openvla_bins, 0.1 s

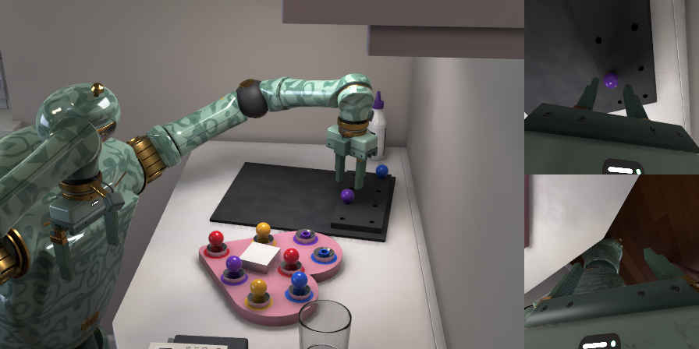R -293 137 1192, 1 90 44, -46 40 -80, 110. L 201 12 1611, 0 89 45, 71 31 -63, 44. Base. Camera 808, -1 -90 -44

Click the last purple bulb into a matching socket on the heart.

128 128 128 128 128 128 255 128 133 130 128 128 128 102 128 128 128
